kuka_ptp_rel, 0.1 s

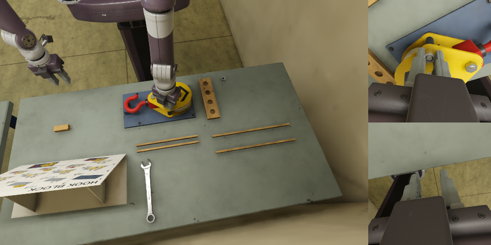R joints 34 10 62 103 0 5 -33, 266 -326 146, -1 0 -100, -1 -100 0, 35. L joints -17 49 24 95 1 11 -21, 419 78 99, 1 -1 -100, -60 -80 0, 18. Torso joints 892. Base. Camera 812 81 816, -39 6 -92, 16 99 0

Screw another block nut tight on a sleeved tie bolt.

L: PTP_REL {A1 0.07, A2 -0.11, A3 0.20, A4 -0.08, A5 0.45, A6 -0.07, A7 -12.66}
L: GRIP(0.0)
